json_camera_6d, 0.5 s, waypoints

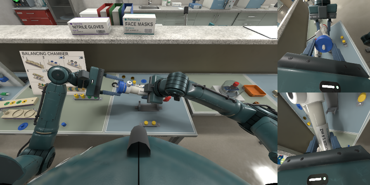R 30 0 498, -41 12 90, -12 98 -18, 39. L -86 -24 440, 90 18 40, -22 97 7, 53. Base. Head 0 48. Camera 573, 0 -67 -74
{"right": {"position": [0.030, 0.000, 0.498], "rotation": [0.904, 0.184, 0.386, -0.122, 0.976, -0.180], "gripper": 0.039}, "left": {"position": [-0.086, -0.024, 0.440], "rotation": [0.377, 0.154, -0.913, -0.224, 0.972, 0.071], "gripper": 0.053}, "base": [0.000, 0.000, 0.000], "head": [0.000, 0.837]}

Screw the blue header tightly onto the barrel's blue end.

{"right": {"position": [0.029, -0.001, 0.498], "rotation": [0.902, 0.193, 0.386, -0.133, 0.975, -0.179], "gripper": 0.030}, "left": {"position": [-0.086, -0.023, 0.439], "rotation": [0.174, 0.698, -0.695, -0.407, 0.693, 0.594], "gripper": 0.048}, "base": [0.000, 0.000, 0.000], "head": [-0.003, 0.836]}
